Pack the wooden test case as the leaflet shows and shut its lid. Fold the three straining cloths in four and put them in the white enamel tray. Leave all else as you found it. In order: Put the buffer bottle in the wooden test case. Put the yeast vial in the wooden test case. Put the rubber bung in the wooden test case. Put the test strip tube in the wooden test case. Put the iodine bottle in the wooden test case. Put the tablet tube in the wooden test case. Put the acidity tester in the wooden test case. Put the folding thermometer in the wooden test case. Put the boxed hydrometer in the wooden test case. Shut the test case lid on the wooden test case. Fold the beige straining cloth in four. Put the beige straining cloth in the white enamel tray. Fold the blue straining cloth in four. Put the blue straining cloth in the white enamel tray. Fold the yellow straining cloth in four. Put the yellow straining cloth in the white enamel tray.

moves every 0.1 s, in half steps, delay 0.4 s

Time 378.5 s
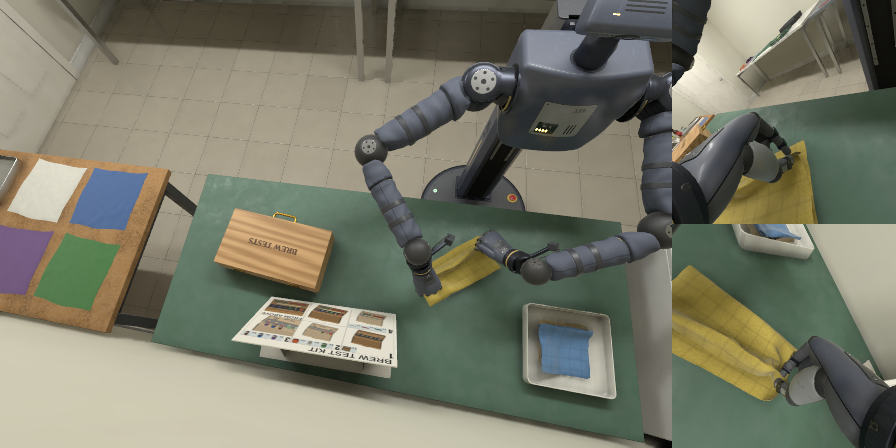C569 R545779304492597524548525416000t516540623i516554624m507545562r490543556l478542551e505711383 L595779331488598518554522418000t516461623i517446624m507455563r490457556l478458551e685720320

R502504499497500497500 L503504497497500497500
R501504496497500497500 L503504497496500499500
R501504496495500497500 L503504497496500499500
R501504496 L503504497497500497500
R501502496496500499500 L503504497497500497500
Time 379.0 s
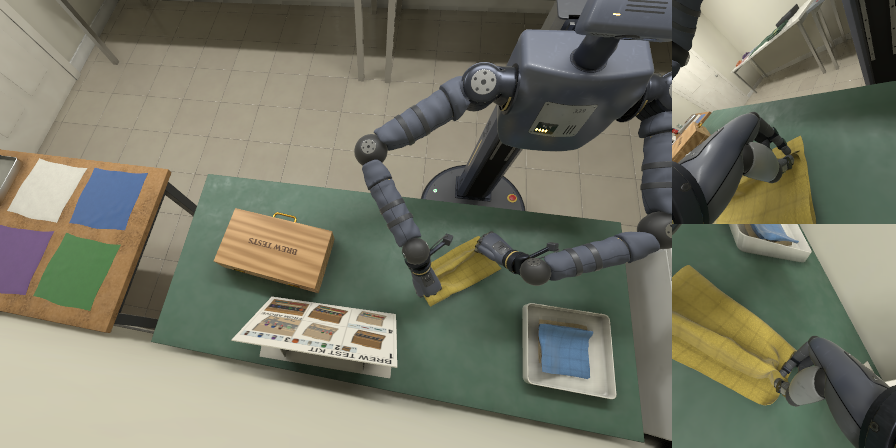C569 R546781302495598520548520415000t516540623i516554624m507545562r490543556l478542551e505712384 L596781330490598515554518418000t516461623i517446624m507455563r490457556l478458551e684720320

R501504496494500499500 L503504497497500497500
R502504499495500497500 L503504497497500497500
R502504499497500497500 L501504496496500499500
R501504496 L501504496496500499500
R501504496496500499500 L503504497497500497500
